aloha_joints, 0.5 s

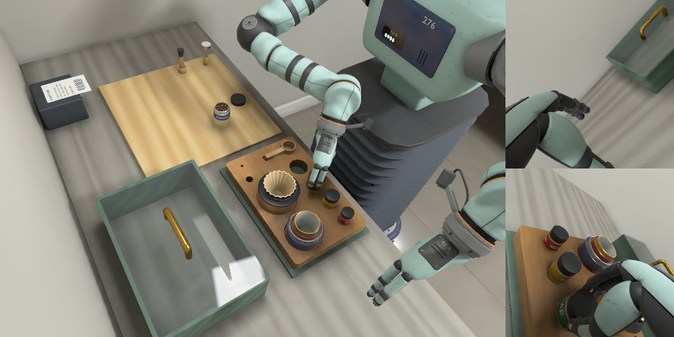R joints 68 22 -79 116 54 -96 103, 361 88 837, 2 1 -100, 82 57 2, 33, tips 12 16 104, 20 61 105, 4 62 105. L joints 46 101 -39 118 91 -63 61, 479 382 1000, 0 0 -100, -100 0 0, 81, tips 13 10 103, 18 -89 104, 3 -89 105. Torso joints 232. Base. Camera 815 417 1529, -37 -49 -79, -85 53 8
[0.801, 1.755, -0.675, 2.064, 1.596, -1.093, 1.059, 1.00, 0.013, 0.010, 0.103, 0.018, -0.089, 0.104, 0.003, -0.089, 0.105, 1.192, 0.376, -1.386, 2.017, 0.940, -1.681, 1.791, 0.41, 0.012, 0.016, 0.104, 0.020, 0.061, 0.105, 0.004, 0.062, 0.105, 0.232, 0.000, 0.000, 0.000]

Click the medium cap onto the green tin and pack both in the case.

[0.801, 1.755, -0.675, 2.064, 1.596, -1.093, 1.059, 1.00, 0.013, 0.010, 0.103, 0.018, -0.089, 0.104, 0.003, -0.089, 0.105, 1.192, 0.375, -1.386, 2.016, 0.939, -1.680, 1.791, 0.52, 0.013, 0.010, 0.104, 0.020, 0.067, 0.105, 0.005, 0.068, 0.105, 0.232, 0.000, 0.000, 0.000]
